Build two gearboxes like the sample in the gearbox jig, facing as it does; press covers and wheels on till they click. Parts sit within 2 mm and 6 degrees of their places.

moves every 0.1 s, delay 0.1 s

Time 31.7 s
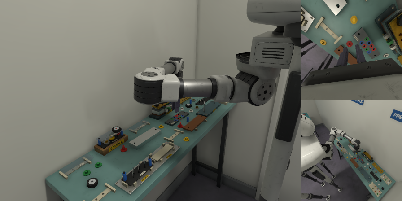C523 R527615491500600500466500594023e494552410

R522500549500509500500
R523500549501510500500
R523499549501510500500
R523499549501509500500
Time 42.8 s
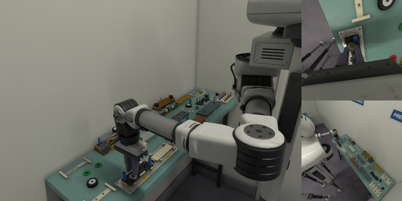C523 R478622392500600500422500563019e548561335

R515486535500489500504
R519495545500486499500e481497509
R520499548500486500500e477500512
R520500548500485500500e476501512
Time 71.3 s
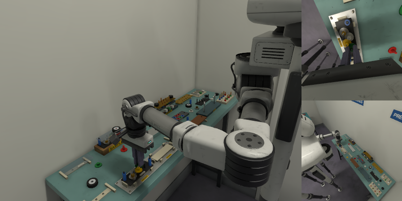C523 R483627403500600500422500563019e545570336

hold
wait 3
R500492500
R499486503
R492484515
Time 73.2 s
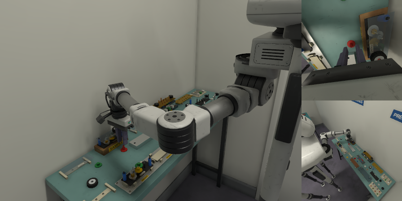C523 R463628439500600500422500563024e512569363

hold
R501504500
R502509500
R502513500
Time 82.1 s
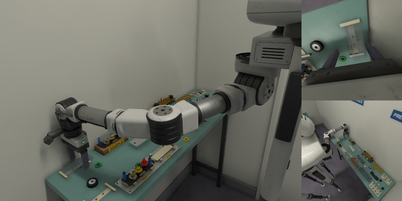C523 R423633413500600500422499563083e505570373

hold
R500502500
hold
R500500500500500500460
R500500500500500500460
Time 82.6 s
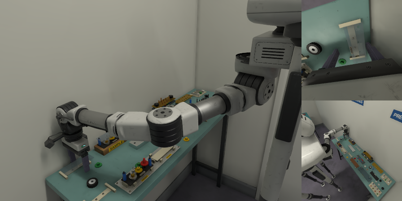C523 R423635413500600500422500563083e505571374

R500500500500500500460
hold
R500500500500500500460
R500500500500500500460
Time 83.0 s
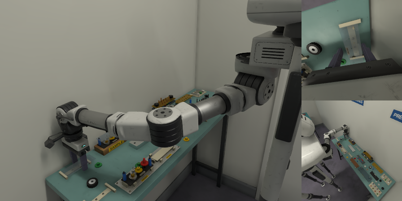C523 R423635413500600500422500563046e505571374

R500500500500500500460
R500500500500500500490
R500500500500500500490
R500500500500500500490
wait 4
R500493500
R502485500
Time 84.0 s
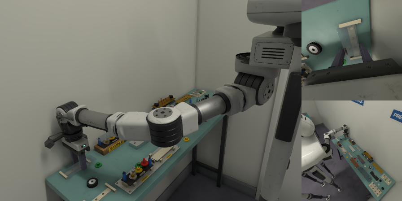C523 R424635413500600500422500563045e505571373

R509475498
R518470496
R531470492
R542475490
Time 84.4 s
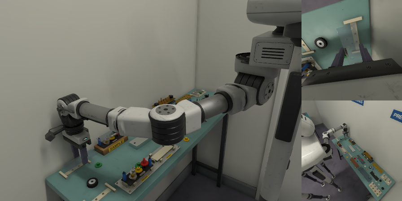C523 R429624412499600500422499563046e510565366

R549482488e531498462
R552488487
R553494487
R553497487
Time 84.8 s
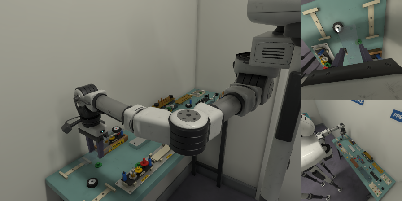C523 R449618407499600500422499563045e524565350

R553499488
R552500488
R548501489
R542503490
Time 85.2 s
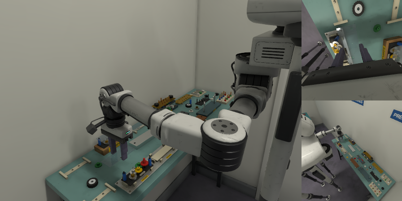C523 R471617402499600500422499563045e539565339

R529506493
R517508496
R507506499
hold
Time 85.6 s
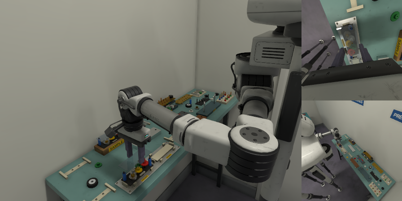C523 R482619399500600500422499563045e547567336

hold
hold
R499506499
R499511499
R500511500
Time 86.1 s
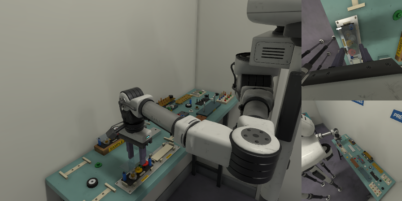C523 R482621399500600500422500563045e547568336

R500508500
R500506500
R500505500
R500504500
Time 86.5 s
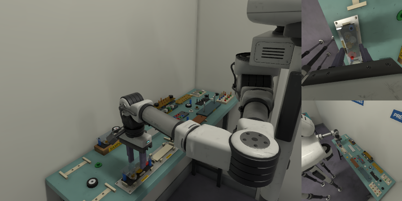C523 R482624399500600500422500563045e547569336

R500503500
R500502500
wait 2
R500503500
R500505500
R500509500e500508501
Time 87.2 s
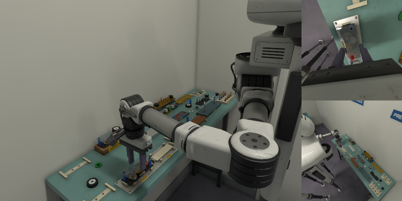C523 R482625399500600500422500563045e547569336

R500512500
R500514500
R500516500
hold
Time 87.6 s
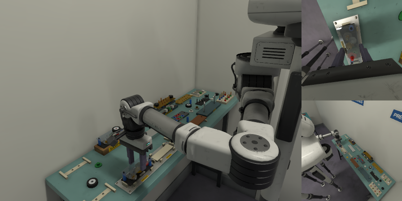C523 R482626399499600501422499563045e547571336

R500515500
R500510500
R500505500
R500501500
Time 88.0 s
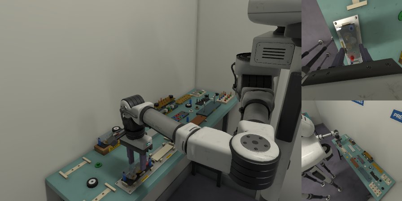C523 R482626399499600500422499563045e547570336

R500498500
R500497500
hold
hold
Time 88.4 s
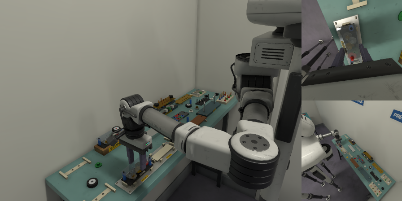C523 R482625399500600501422500563045e547570336

hold
R500502500
R500503500500500500510
R500502500500500500509
hold
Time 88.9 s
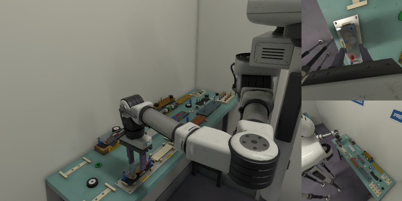C523 R482626399500600500422500563045e547570336

hold
hold
hold
R500493500
R497486499
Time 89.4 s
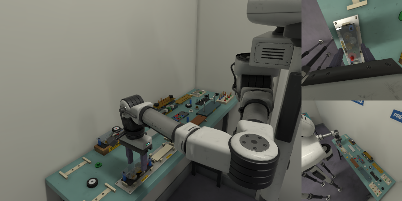C523 R482626399500600501422500563054e547570336

R484484497
R467488493499500500495
R453494491
R447499489500500500500
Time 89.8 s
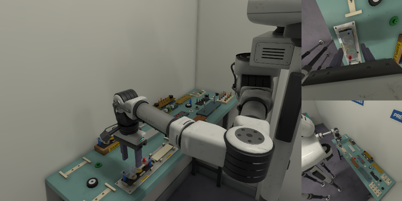C523 R472620397500600500422500563054e539566339

R445504489
R445509489
R452517490
R461523492e478513519
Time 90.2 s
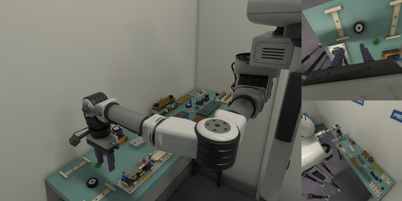C523 R450622393501600500422500563049e526566348

R476523495
R490519498
R497511499
hold
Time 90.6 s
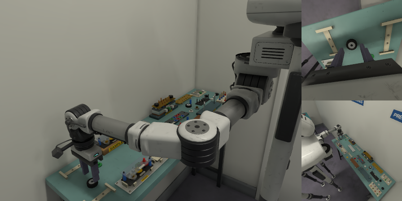C523 R441630391500600500422500563049e523571351

hold
hold
R501503500
R502506500
R501509500
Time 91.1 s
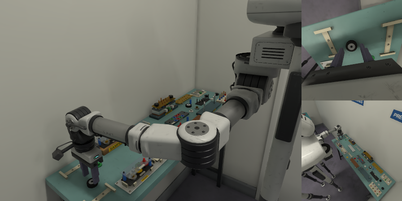C523 R441632391500600500422500563049e523571351

R500511500
R500510500
R500508500
hold
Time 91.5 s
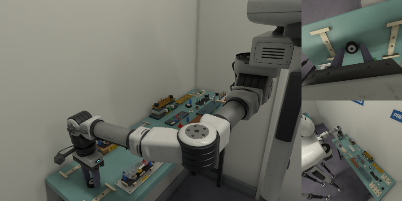C523 R442636391500600500422500563049e523573351

R500502500
R500500500500500500460
R500500500500500500460
R500500500500500500460
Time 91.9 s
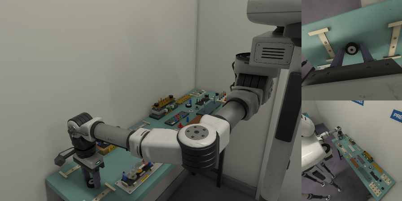C523 R442636391500600500422500563044e523573351

R500500500500500500460
R500500500500500500490
R500500500500500500490
R500500500500500500490
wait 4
R500493500
R501485500
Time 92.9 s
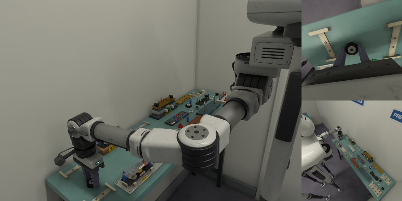C523 R442635391500600500422500563037e523573351

R503475501
R507467502
R515460504
R523458507
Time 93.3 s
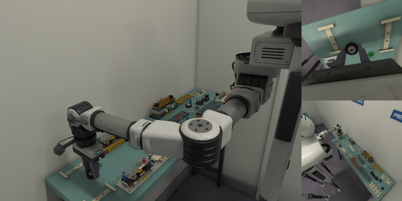C523 R445623392499600500422500563037e525566349

R532463509
R539470512
R544478513e521495485
R547483513
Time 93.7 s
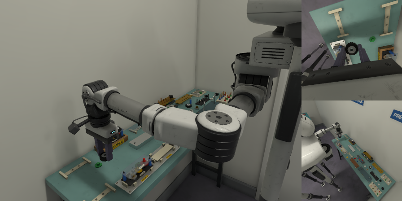C523 R460609396499600500422499563037e533561343

R549490514
R549494514
R545498514
R539501512
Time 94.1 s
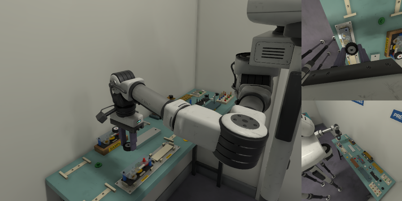C523 R480606402499600500422500563037e542560337

R527506508
R515508505
R505506502
hold
